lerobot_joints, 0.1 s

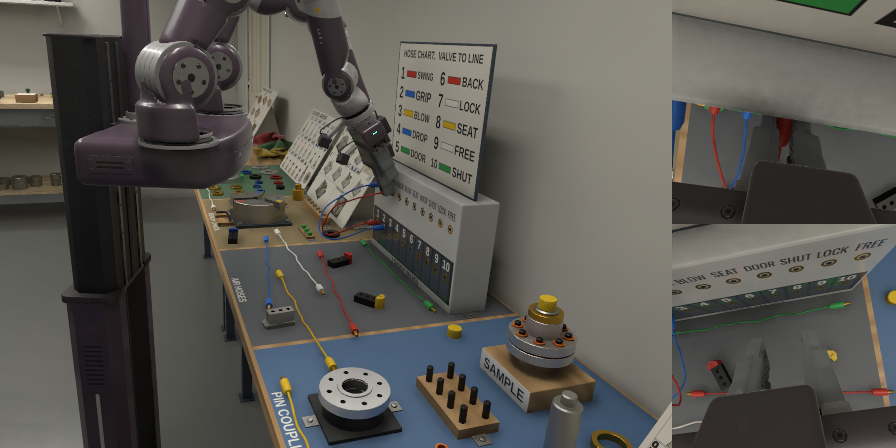R joints -38 28 16 113 53 -14 -34, 445 59 288, 51 15 -85, 30 -95 0, 29. L joints 9 10 71 75 81 -3 -74, 473 268 195, 39 12 -91, 29 -96 0, 14. Torso joints 916. Base. Camera 297 -1110 550, 3 95 -31, 100 -2 4
{"right_j1.pos": -38.1, "right_j2.pos": 28.4, "right_j3.pos": 16.5, "right_j4.pos": 113.3, "right_j5.pos": 53.0, "right_j6.pos": -13.8, "right_j7.pos": -34.3, "right_grip.pos": 31, "left_j1.pos": 9.2, "left_j2.pos": 10.5, "left_j3.pos": 71.0, "left_j4.pos": 75.3, "left_j5.pos": 80.7, "left_j6.pos": -3.2, "left_j7.pos": -73.8, "left_grip.pos": 14, "t1.pos": 915.8, "forward.pos": 0.0, "left.pos": 0.0, "turn_left.pos": 0.0}

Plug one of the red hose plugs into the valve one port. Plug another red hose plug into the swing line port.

{"right_j1.pos": -38.2, "right_j2.pos": 28.3, "right_j3.pos": 16.5, "right_j4.pos": 113.4, "right_j5.pos": 53.0, "right_j6.pos": -13.9, "right_j7.pos": -34.3, "right_grip.pos": 31, "left_j1.pos": 9.2, "left_j2.pos": 10.4, "left_j3.pos": 70.9, "left_j4.pos": 75.5, "left_j5.pos": 80.7, "left_j6.pos": -3.1, "left_j7.pos": -73.7, "left_grip.pos": 0, "t1.pos": 915.7, "forward.pos": -0.1, "left.pos": 0.0, "turn_left.pos": 0.0}
